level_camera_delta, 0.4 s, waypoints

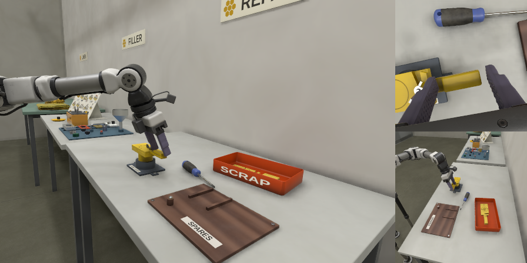R -107 190 676, 30 93 22, 62 -1 -79, 65. Base. Camera 285, 1 19 98, 100 -4 0

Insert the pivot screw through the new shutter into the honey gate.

R504475486500500501460 B500500500
